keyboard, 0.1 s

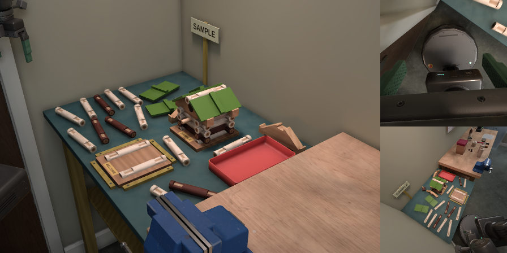R -576 478 1217, 0 100 0, 95 0 -31, 110. Base. Camera 743, -1 52 85, 100 1 0

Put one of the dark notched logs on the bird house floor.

> d1 B 2 -16 -2.4
